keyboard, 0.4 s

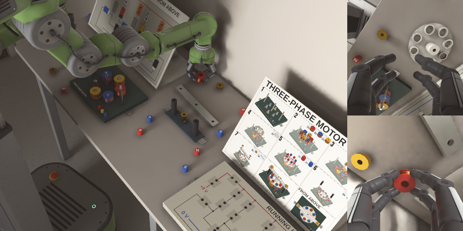R 109 1200 1250, 1 100 7, -100 0 8, 17, tips 19 -17 145, 18 16 145, -18 15 145, -18 -17 146. L -404 1115 1339, 0 100 0, 19 0 98, 32, tips 19 24 146, 18 -24 146, -18 -25 146, -18 25 147. Base. Camera 2005, 0 75 66, 100 0 0

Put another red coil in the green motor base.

R> r37 x15
